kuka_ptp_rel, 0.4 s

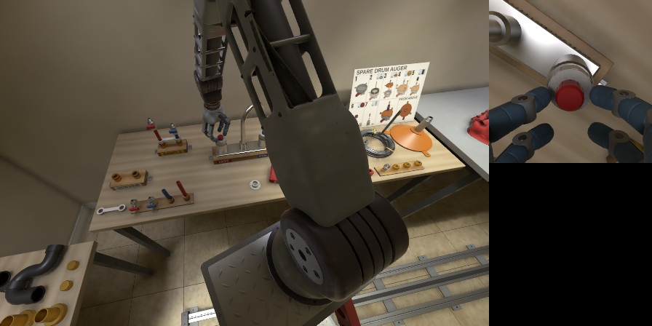R joints 1 48 101 -1 31 -109, 772 -10 141, 0 -1 -100, -32 95 0, 32, tips 18 -24 146, 18 24 146, -18 23 146, -18 -24 146. Torso joints 538. Base. Head -28 54. Camera 199 156 721, 53 -27 -81, -46 -89 0

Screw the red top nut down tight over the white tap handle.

PTP_REL {A1 -0.53, A2 -0.21, A3 0.58, A4 0.01, A5 -0.18, A6 -21.51}
GRIP(32.1)
